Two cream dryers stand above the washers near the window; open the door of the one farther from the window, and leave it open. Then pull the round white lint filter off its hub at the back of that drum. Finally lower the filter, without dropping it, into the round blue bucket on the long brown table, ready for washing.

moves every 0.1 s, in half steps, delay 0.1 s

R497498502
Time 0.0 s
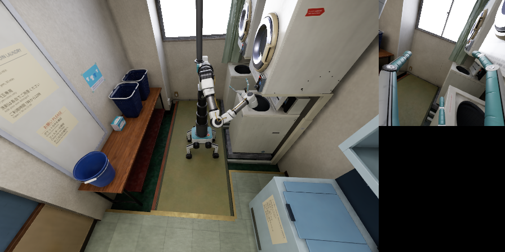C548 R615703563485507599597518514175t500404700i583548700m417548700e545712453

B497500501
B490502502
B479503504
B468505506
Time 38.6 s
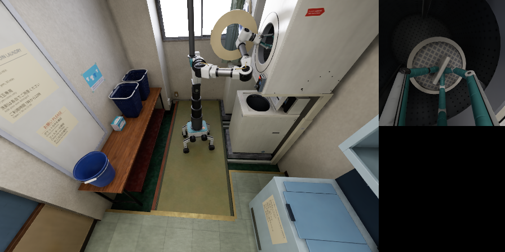C548 R673616580593533487467594504003t500486697i503503698m497503699e600635510

R353520512503490528500e446402448
R360534514503492533500e442400454
R372552517503494540500e441402462
R387566521502496546500e440406471
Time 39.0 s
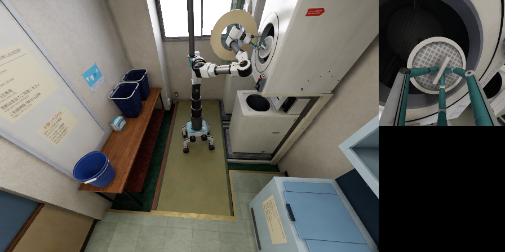C548 R653619581589544492456590504003t500486697i503503698m497503699e594623504

R403578524503500550500e441410479
R414582526503504553500e445414487
R424578525504506552500e452424496
R433572524505508549500e465442504
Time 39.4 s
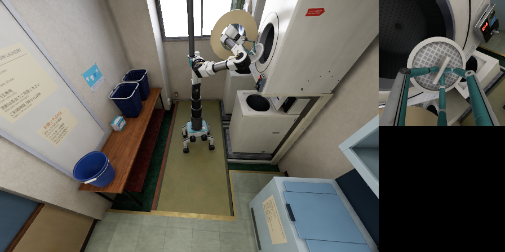C548 R636632585576565494435576505003t500486697i503503698m497503699e586607502

R444560522506510544500
R453550518504510538500
R470532513
R482516509
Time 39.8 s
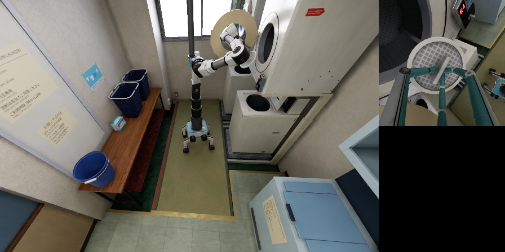C548 R625645588556583492418556511003t500486697i503503698m497503699e582599505

hold
R494498502501500502500
hold
hold
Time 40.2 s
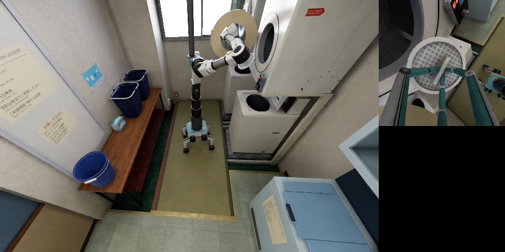C548 R623647589553585492416553512003t500486697i503503698m497503699e583599505

B500498498
B499494491
B499487481
B498479470
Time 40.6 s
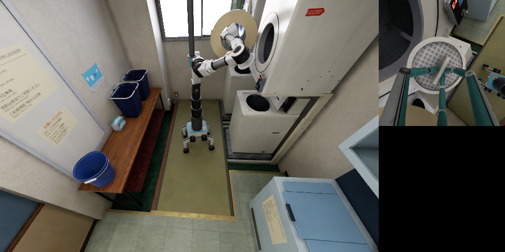C548 R623647586552585491416553513003t500486697i503503698m497503699e580600500

B497472461
B496465452
B495460443
B494455435
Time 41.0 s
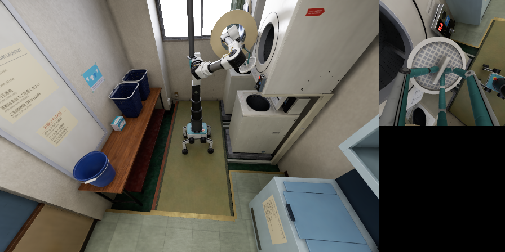C548 R620647560551585485418553523003t500486697i503503698m497503699e564600476

B493452429
B493448424
B492446420
B492443417
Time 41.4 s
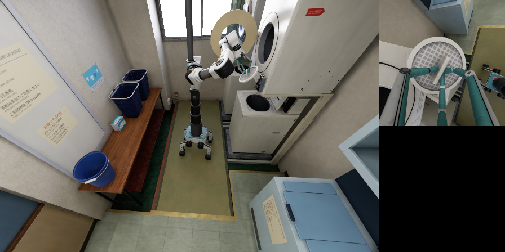C548 R609647521548585477424553537003t500486697i503503698m497503699e543600453

B491442416
B491442416
B491443418
B492445420
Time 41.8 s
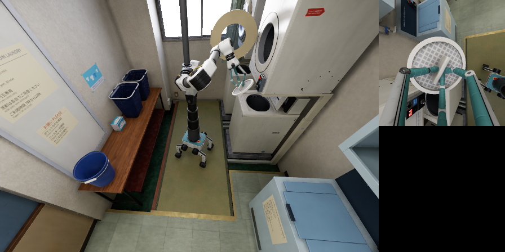C548 R580647469540585465437553557003t500486697i503503698m497503699e493600419

B493448424
B493452429
B494456435
B495461443
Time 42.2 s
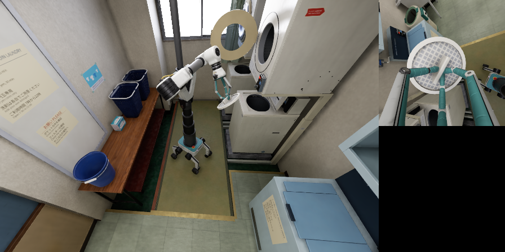C548 R547647435531585457450553569003t500486697i503503698m497503699e455599405

B496466451
B497472460
B498479470
B499487481
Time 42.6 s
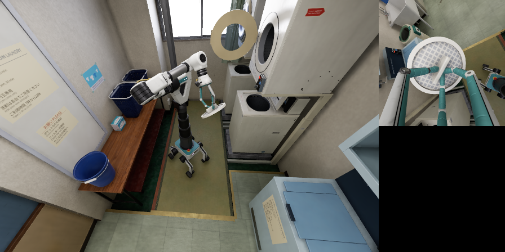C548 R526647419526585454459553574003t500486697i503503698m497503699e435599401

B499494491
B502497494
B507495488
B512490478
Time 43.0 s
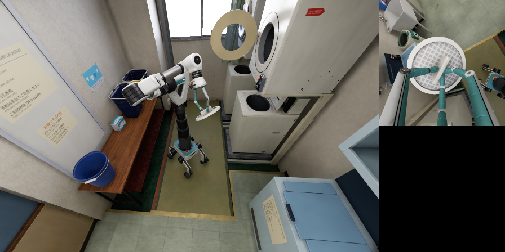C548 R519646414523585452463553576003t500486697i503503698m497503699e427599400

B517485467
B523479457
B528475448
B531471441
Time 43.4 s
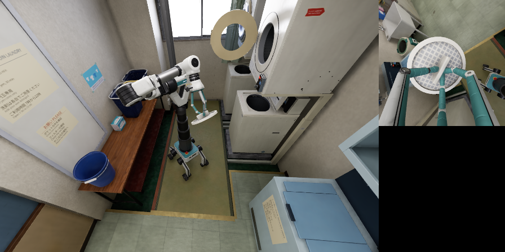C548 R508646399518585450471553579003t500486697i503503698m497503699e410600393

B534469434
B537467427
B540465422
B541462419
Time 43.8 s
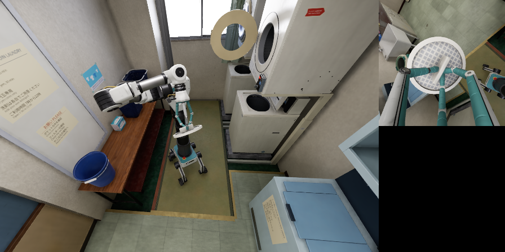C548 R481647373508585448487553584003t500486697i503503698m497503699e384600387

B542461417
B542460416
B542460416
B541461419
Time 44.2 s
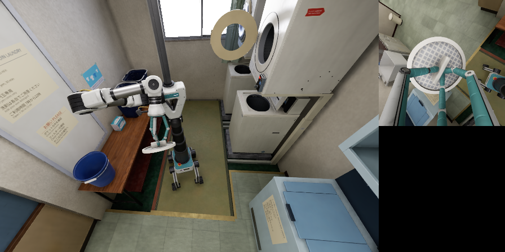C548 R449647352497585447505553585003t500486697i503503698m497503699e360600386

B540463422
B538466427
B535469432
B531472439
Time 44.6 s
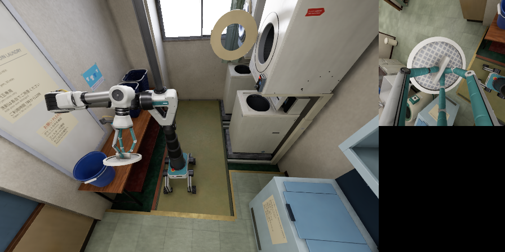C548 R404647336484585449526553581003t500486697i503503698m497503699e325600392

B527476447
B522480457
B517485466
B513489476
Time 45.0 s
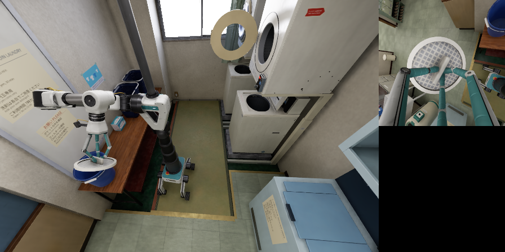C548 R377646333477585452537553576003t500486697i503503698m497503699e309599398

B507494486
hold
hold
hold
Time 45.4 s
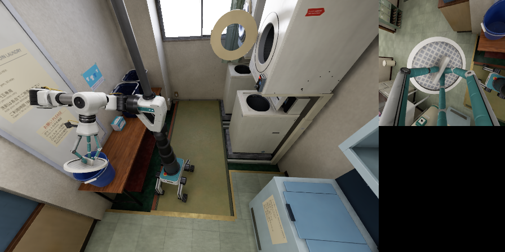C548 R371647333475585453540553575003t500486697i503503698m497503699e307599399

hold
hold
hold
hold
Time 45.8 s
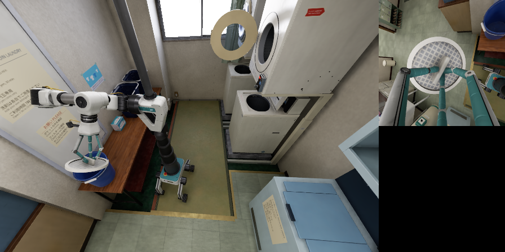C548 R372647332475585453540553575003t500486697i503503698m497503699e306599399

hold
R504498502
hold
hold
R471512502503508498500
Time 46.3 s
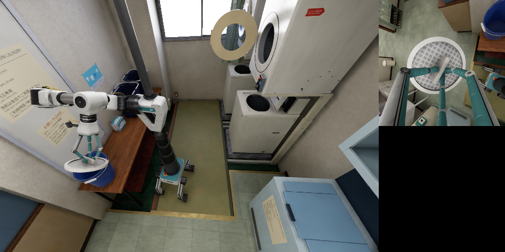C548 R371647333475585453540553575003t500486697i503503698m497503699e306600400

R437528503508514497500
R402546507509522496500
R385554515511524494500
R380558524510526493500e432566569
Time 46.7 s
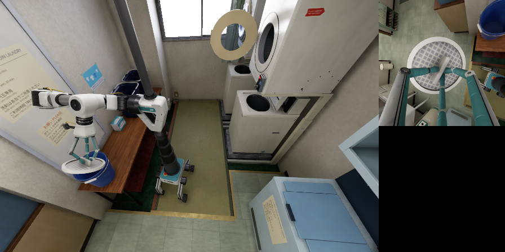C548 R361651333474587458546550573003t500486697i503503698m497503699e299606405

R380558531510528493500e434566578
R382560537511528492500e439566585
R383560541511528492500e444568588
R385562547510526493500
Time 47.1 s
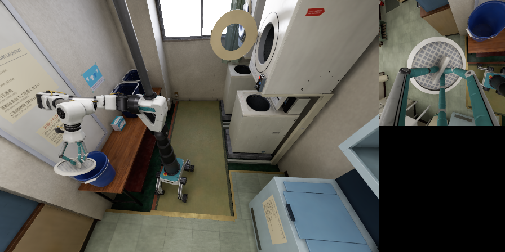C548 R341661338472590467559543568003t500486697i503503698m497503699e289616417

R386562552510526493500
R390564557510526493500
R392564560508526491500
R395568563508524491500
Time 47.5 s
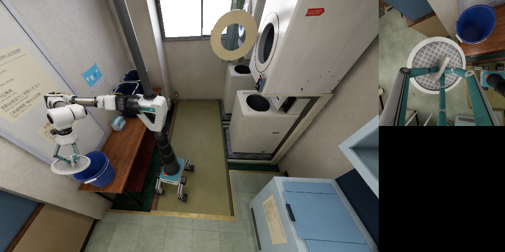C548 R323672347473593476570536561003t500486697i503503698m497503699e283628432

R396568565508524491500
R398570568508524491500
R401570568508526491500
R402574570506526491500
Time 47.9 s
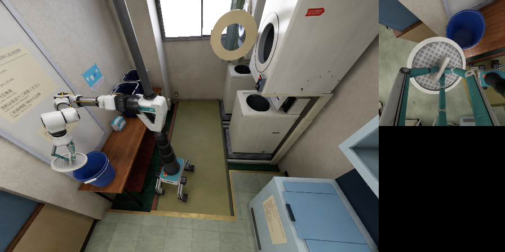C548 R306684358476596484580529553003t500486697i503503698m497503699e280639448

R405576570506526491500
R408580570506526491500
R411582571506526488500
R413586571506526488500
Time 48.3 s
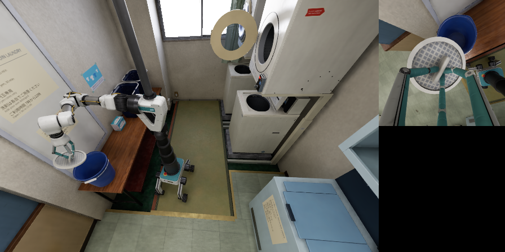C548 R293695367479597489587524543003t500486697i503503698m497503699e281645460

R418590570506528488500e522540584
R421594568504528489500e523538576
R427600566503528488500
R432606562503528488500
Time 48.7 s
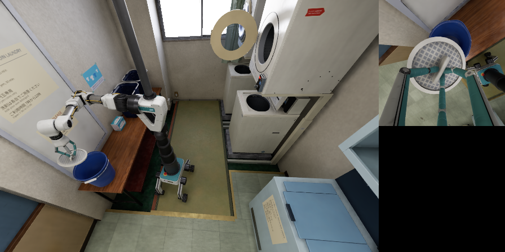C548 R279709379485599495594516530003t500486697i503503698m497503699e284651473

R439614559505530486500
R446618551503530488500
R456618544502530486500
R467612533500528487500e504506509
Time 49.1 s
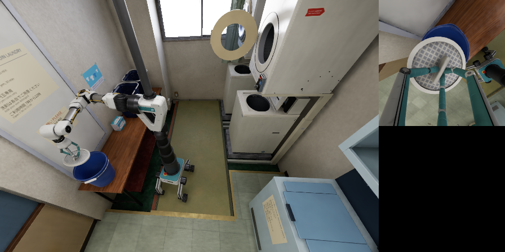C548 R269727388493600499599508515003t500486697i503503698m497503699e286654480

R478600524500524490500e501508502
R488568514500516493500e498504494
R495536506e498502494
hold
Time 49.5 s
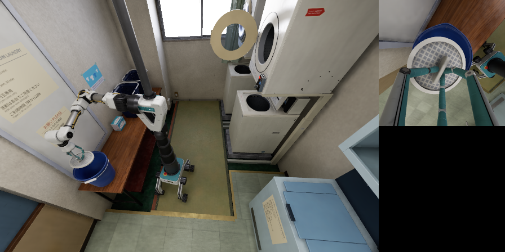C548 R265745393500600500600500500003t500486697i503503698m497503699e287654481

R503500500500502500500
hold
hold
hold
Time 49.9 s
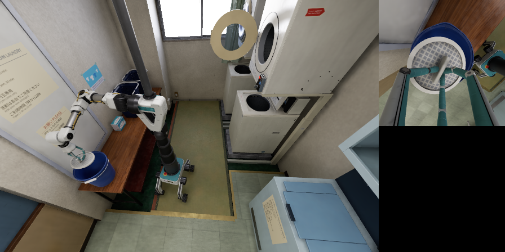C548 R264746393500600500600500499003t500486697i503503698m497503699e286654481

hold
R504496502
R505496504
R508494504
R508494504
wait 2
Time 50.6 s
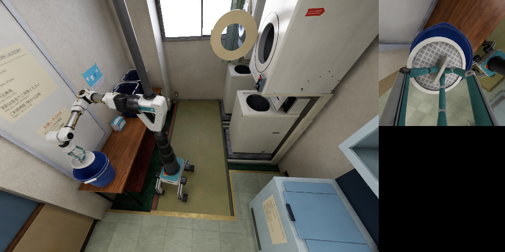C548 R265746393500600500600500499003t500486697i503503698m497503699e287654481

hold
R503532498507500490500
R502568496514500482500
R501608494517500477500
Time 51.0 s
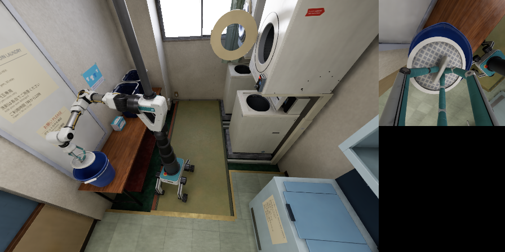C548 R266749393504600503600496499003t500486697i503503698m497503699e285653478

R501628494517500479500
R502636499512500486500
R503640500
R504640502
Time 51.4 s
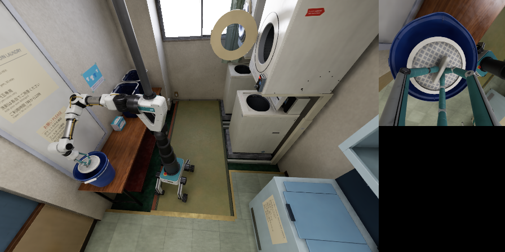C548 R266768393514598511599486499003t500486697i503503698m497503699e282652465

R501642502e495528411
R502642503e499540413
R502642503
R504642502
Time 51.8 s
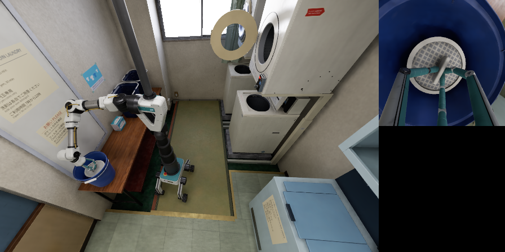C548 R266794393514598511599486499003t500486697i503503698m497503699e280657447

R504640502
R504636502
R504626502
R503610500e534586426
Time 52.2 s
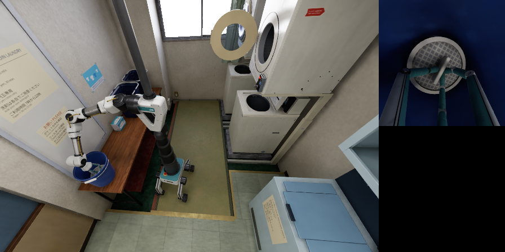C548 R266816393515598511599486499003t500486697i503503698m497503699e283669432

R504592502e535578440
R504568502e530564454
R504546502
R503526500
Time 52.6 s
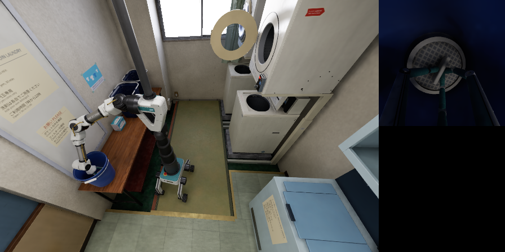C548 R266829393514598511599486499003t500486697i503503698m497503699e286677425

R503514500
hold
hold
hold
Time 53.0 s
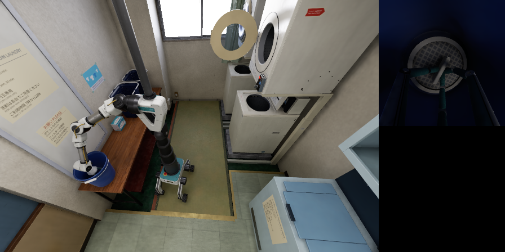C548 R266832393514598511599486499003t500485697i503503698m497503699e288681423

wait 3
R502496503
hold
hold
Rt500544478i449469459m553468457
R504494502t500522491i475484483m526484482
Rt500494501i511504499m490504498
R504492502t500483503i524512502m476512501
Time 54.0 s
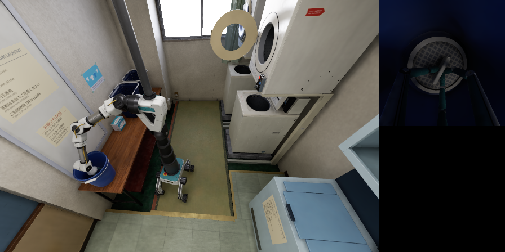C548 R266832393514598511599486499006t500484697i504504697m496504697e288681423

Rt500482503i523511503
R501490502t500488502i515509502m484509502
R501488502t500498500i504503500m496503500
R501480502t500502500
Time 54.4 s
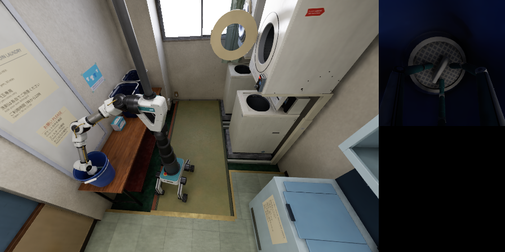C548 R266831393514598511599486499051t500466700i527516700m473516700e288681424

R504460502
R506436501
R506408501
R504388502e469422559
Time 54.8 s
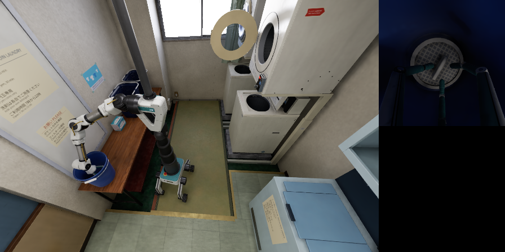C548 R266825393514598511599486499050t500469700i527516700m473516699e286676426

R504374502e472418569
R504366502
R505364504
R504362502
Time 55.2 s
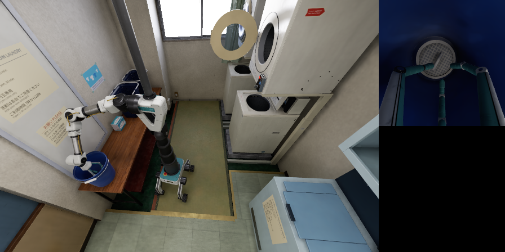C548 R266803393513599510599487499050t500469700i527516700m473516699e280660441

R504362502
R504362502
R504362502
R504362502
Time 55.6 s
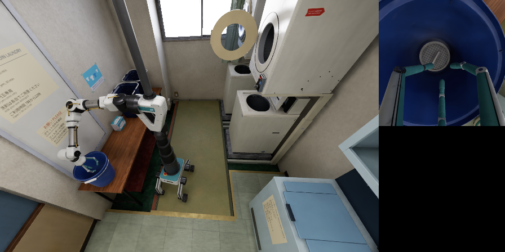C548 R266784393513599510599487499050t500469700i527516700m473516699e280655452

R504362502
R504364502
R504368502
R502376503
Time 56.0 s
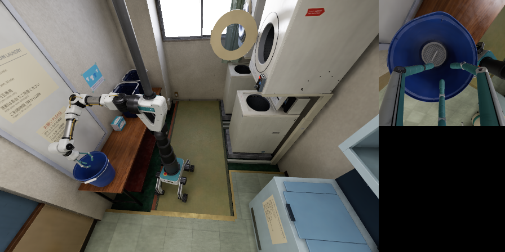C548 R266760393513599510599487499050t500469700i527516700m473516699e282650467

R502390503
R502406503e508500524
R504436502e505502514
Re504506505
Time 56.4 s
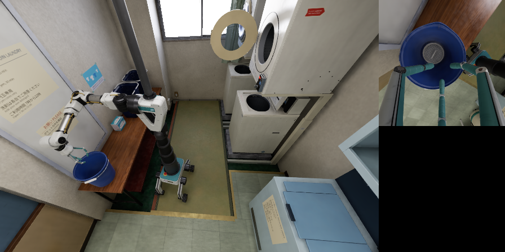C548 R266746394514599510599486499050t500469700i527516700m473516699e283650471

hold
R503494500
hold
hold
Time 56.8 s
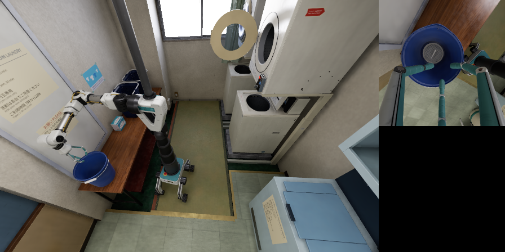C548 R266743394514598511599486499050t500469700i527516700m473516699e283650472

hold
hold
hold
R503498500
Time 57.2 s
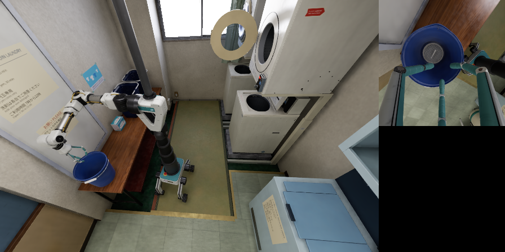C548 R266743393514598511599486499050t500469700i527516700m473516699e283650472

hold
hold
hold
hold
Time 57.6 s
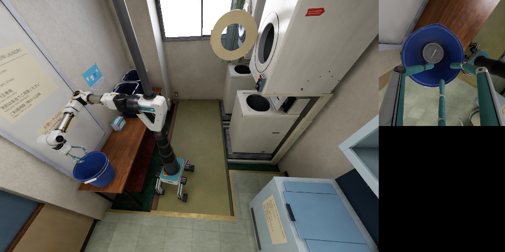C548 R266743393514598511599486499050t500469700i527516700m473516699e283650472

done
